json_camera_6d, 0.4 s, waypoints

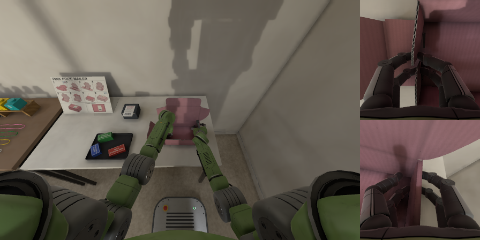R 155 54 915, 16 -25 95, 95 -23 -22, 33, tips 18 -43 146, 18 6 146, -18 1 145, -18 -30 148. L -104 102 896, -13 46 88, 99 9 9, 0, tips 18 0 144, 18 -15 143, -18 -8 141, -18 6 141. Base. Head 0 52. Camera 795, 0 -62 -79
{"right": {"position": [0.155, 0.054, 0.915], "rotation": [-0.278, -0.939, -0.204, 0.947, -0.233, -0.220], "gripper": 0.033, "thumb": [0.018, -0.043, 0.146], "index": [0.018, 0.006, 0.146], "middle": [-0.018, 0.001, 0.145], "ring": [-0.018, -0.030, 0.148]}, "left": {"position": [-0.104, 0.102, 0.896], "rotation": [0.037, -0.885, 0.463, 0.991, 0.090, 0.094], "gripper": 0.000, "thumb": [0.018, 0.000, 0.144], "index": [0.018, -0.015, 0.143], "middle": [-0.018, -0.008, 0.141], "ring": [-0.018, 0.006, 0.141]}, "base": [0.000, 0.000, 0.000], "head": [0.000, 0.908]}

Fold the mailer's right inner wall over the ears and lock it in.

{"right": {"position": [0.158, 0.055, 0.914], "rotation": [-0.247, -0.934, -0.258, 0.955, -0.189, -0.230], "gripper": 0.033, "thumb": [0.017, -0.042, 0.146], "index": [0.018, 0.006, 0.146], "middle": [-0.018, 0.001, 0.145], "ring": [-0.018, -0.021, 0.147]}, "left": {"position": [-0.105, 0.109, 0.903], "rotation": [0.036, -0.881, 0.472, 0.991, 0.091, 0.094], "gripper": 0.000, "thumb": [0.018, -0.005, 0.141], "index": [0.018, -0.004, 0.139], "middle": [-0.018, 0.003, 0.136], "ring": [-0.018, -0.002, 0.137]}, "base": [0.000, 0.000, 0.000], "head": [0.005, 0.908]}
